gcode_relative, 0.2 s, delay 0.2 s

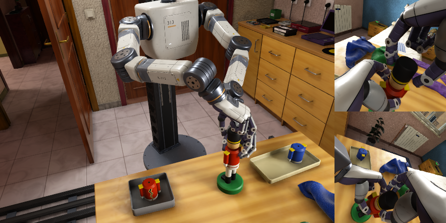R 741 -216 226, -1 0 -100, 73 68 -1, 45, tips 15 17 124, 24 77 126, 6 77 125, -10 40 66, -21 39 59. L 740 -211 153, 26 -75 -61, -95 -32 0, 41, tips 15 -18 124, 25 -74 125, 7 -74 125, -10 -43 56, -22 -41 51. Base. Camera 1168 -683 697, -74 41 -53, 52 85 -7

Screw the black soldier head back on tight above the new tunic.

T1 G91 G1 X0.1 Y0.0 Z0.3 A0.0 B0.2 C-5.5 S34.0
T1 M100 (thumb) -0.2 3.3 -0.9
T1 M100 (index) -0.5 -2.1 -0.5
T1 M100 (middle) 0.0 -1.8 -0.5
T2 G91 G1 X0.0 Y0.0 Z0.0 A0.0 B0.0 C0.0 S26.3
